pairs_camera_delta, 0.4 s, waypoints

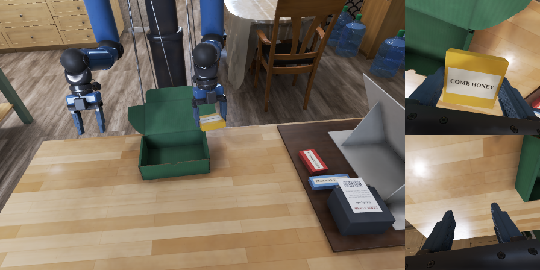R -373 -19 830, 8 94 35, 99 -10 5, 60. L 29 -52 866, 10 88 47, 96 -20 17, 84. Base. Camera 705, -4 -74 -67

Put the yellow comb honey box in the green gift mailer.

L: position x=-96 y=+12 z=-13 rotation rx=-3.0 ry=+7.7 rz=+5.1 grip=-4 | base forward=+0 left=+0 turn_left=+0.0
